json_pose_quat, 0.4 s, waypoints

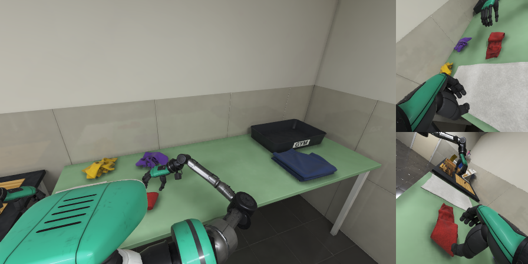R 547 -146 109, 9 29 -95, 27 91 30, 58, tips 15 10 124, 21 83 125, 4 83 125, -13 84 122, -28 86 109. L 537 326 148, 6 -6 -100, -71 70 -9, 19, tips 15 -30 124, 21 -64 125, 4 -64 126, -13 -64 121, -28 -66 109. Base. Camera -192 -113 774, 84 -31 -45, -34 -94 1
{"right": {"position": [0.547, -0.146, 0.109], "rotation": [0.023, 0.142, 0.978, 0.150], "gripper": 0.058, "thumb": [0.015, 0.010, 0.124], "index": [0.021, 0.083, 0.125], "middle": [0.004, 0.083, 0.125], "ring": [-0.013, 0.084, 0.122], "little": [-0.028, 0.086, 0.109]}, "left": {"position": [0.537, 0.326, 0.148], "rotation": [0.019, -0.384, 0.922, -0.039], "gripper": 0.019, "thumb": [0.015, -0.030, 0.124], "index": [0.021, -0.064, 0.125], "middle": [0.004, -0.064, 0.126], "ring": [-0.013, -0.064, 0.121], "little": [-0.028, -0.066, 0.109]}, "base": [0.000, 0.000, 0.000]}

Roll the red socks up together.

{"right": {"position": [0.549, -0.142, 0.043], "rotation": [0.043, 0.163, 0.945, 0.281], "gripper": 0.060, "index": [0.021, 0.084, 0.125], "middle": [0.004, 0.084, 0.125], "little": [-0.028, 0.087, 0.109]}, "left": {"position": [0.537, 0.326, 0.149], "thumb": [0.015, -0.029, 0.124], "index": [0.021, -0.063, 0.125]}}
